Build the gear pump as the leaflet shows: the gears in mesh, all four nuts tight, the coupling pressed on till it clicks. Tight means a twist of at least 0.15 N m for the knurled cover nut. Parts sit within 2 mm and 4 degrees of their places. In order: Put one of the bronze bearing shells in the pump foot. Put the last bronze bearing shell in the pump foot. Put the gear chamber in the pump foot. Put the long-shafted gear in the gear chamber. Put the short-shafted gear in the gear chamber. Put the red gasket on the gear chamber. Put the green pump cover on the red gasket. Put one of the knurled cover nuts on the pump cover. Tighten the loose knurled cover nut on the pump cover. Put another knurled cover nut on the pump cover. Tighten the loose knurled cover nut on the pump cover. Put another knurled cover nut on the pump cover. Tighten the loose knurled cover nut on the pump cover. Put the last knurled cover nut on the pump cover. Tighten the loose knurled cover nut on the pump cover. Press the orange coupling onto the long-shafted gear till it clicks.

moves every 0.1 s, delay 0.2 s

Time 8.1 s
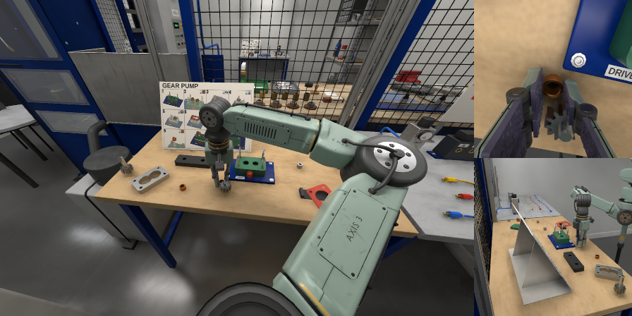C538 R483603348499600500599501510020e562549305

R500498500
R500487500
R501474502501496500500e497487496
R507464506503484499500
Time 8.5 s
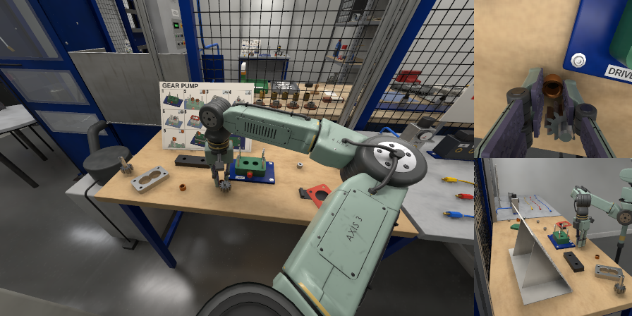C538 R483603348499600500599501510020e562549305

R514460512505471499500
R519463515505463499500
R521466517505459498500e505505497
R520472516504459497500e502504500
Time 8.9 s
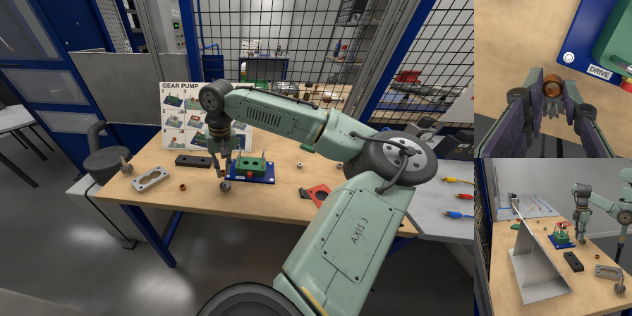C538 R485590351500600503595499531020e562546303

R520475517503458496500e500505503
R520480517500458496500e498495500
R520486516498458496500e497492499
R520490515497458496500e497494500
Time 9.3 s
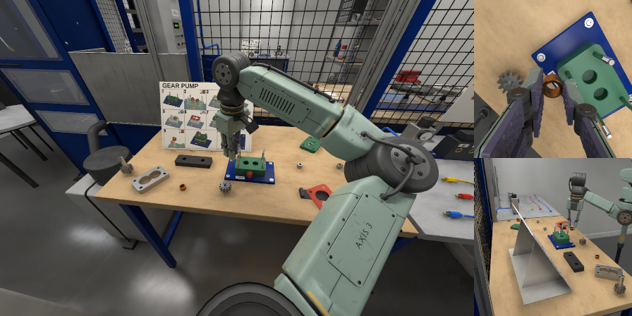C538 R494577357499600509562494579020e563548303

R520495515496459497500e496495501
R517499513496466498500e496498503
R512500510496474499500e497504505
R506501505498485500500e498504505
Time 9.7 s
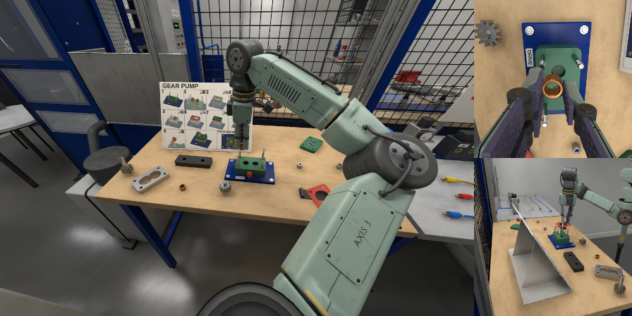C538 R502573364500600503507497600019e562546303

R502501502
hold
hold
R500509500e502497496
